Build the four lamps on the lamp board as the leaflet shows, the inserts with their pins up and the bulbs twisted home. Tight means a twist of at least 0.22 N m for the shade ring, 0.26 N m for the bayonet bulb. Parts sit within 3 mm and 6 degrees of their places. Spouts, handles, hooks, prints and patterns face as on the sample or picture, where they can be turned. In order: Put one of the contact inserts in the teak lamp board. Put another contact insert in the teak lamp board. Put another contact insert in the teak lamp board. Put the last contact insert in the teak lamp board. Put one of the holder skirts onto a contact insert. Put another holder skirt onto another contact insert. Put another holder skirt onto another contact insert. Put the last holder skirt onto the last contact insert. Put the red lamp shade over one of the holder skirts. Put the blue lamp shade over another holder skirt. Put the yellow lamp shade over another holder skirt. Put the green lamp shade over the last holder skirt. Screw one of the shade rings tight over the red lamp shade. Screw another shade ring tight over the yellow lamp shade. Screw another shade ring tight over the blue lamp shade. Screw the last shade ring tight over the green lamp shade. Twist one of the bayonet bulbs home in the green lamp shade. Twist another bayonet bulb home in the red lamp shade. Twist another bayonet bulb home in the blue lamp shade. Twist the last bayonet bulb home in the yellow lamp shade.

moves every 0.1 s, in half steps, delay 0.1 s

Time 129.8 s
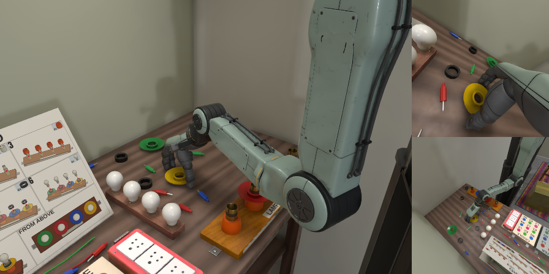C529 R481646457499600501444498583101t519496649i531616650m508616650r487549580e547590361

R502498498t500505500i500494500m500495500
Rt500505500i500494500
R500500500t500505500i500494500m500495500
Rt500505500i500494500m500495500
Rt500505500i500494500m500495500
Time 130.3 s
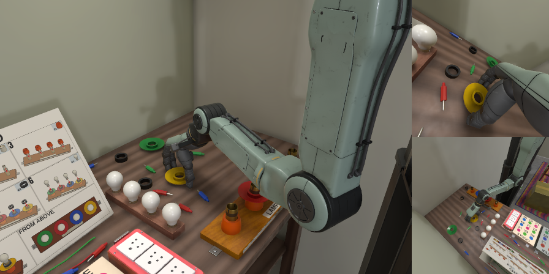C529 R481646457499600501444498583085t520504649i531607650m508609650r487549580e547590361

Rt500505500i500494500m500495500
Rt500499500i500499500m500495500
Rt500501500i500499500m501500500
Rt500506500i499497500m500500499r500500499
Rt500511500i499495500m500498499r500500497
Rt501513500i499494500m500495499r500500496
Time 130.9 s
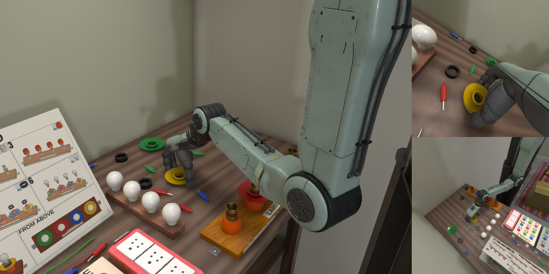C529 R481646457499600501444498583081t519505648i531605650m508606649r487549578e547590361

Rm500495500r500500496
Ri500492500m500494500r500500497
R506484501r500500497
R516458502r500500497
R538446502t500512500r500501497
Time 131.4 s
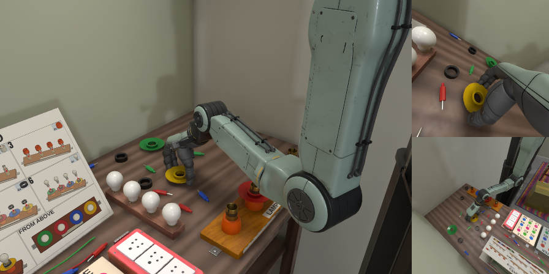C529 R483642457499600501444498583080t520506648i531605650m508605650r487549573e547590360

R570450504r500501497
R592460506
R602470507r500501497
R604476507
R604476509
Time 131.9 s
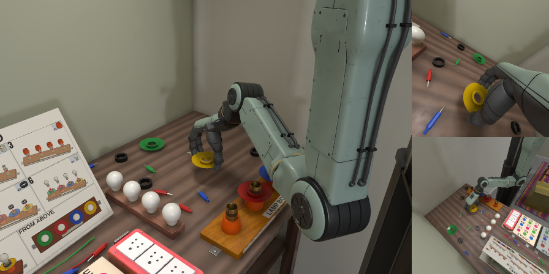C529 R507631459498600502444498583080t519506648i531605650m508605650r487550568e547589353

R604476509r500501499
R604476509
R606476509
R606476507
R606478507
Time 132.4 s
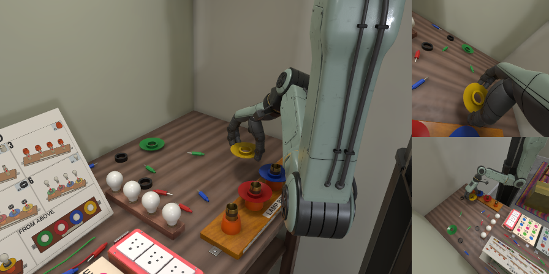C529 R536624461498600502444497583080t519506648i531605650m508605650r487551567e542589356

R606478509
R602478509
R598484509
R580496507
R552512506
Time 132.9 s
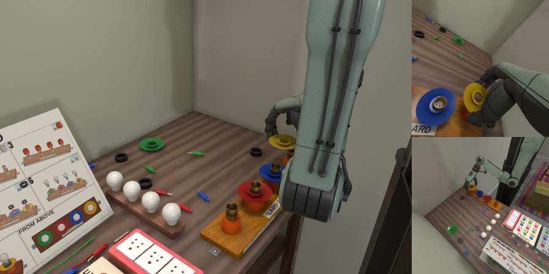C529 R562620463498600502444497583080t519506648i531605650m508605650r487551567e546590368

R528518503
R510512501
hold
R500500500
hold
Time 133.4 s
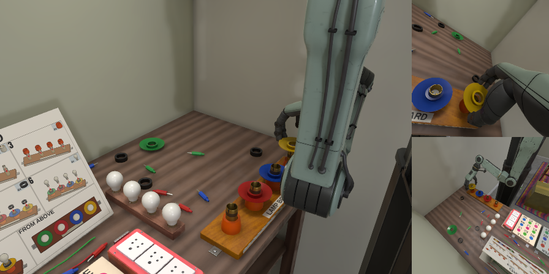C529 R566622463499600501444498583080t519506648i531605650m508605650r487551567e546590369

hold
R500502500t502512501m500495500
R500506502
R500510502
R502512500
R500512500
R500510500
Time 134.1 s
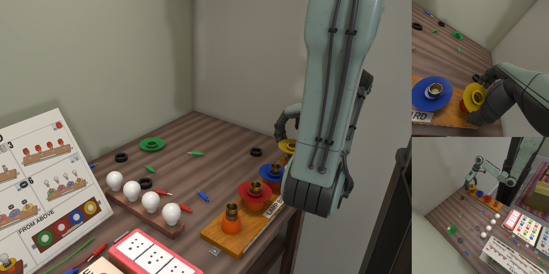C529 R566625464499600501444498583080t520505649i531604650m508604650r487551567e546590369

R500510500
R500510498t500512500
R500510498
R500510500
R500510500
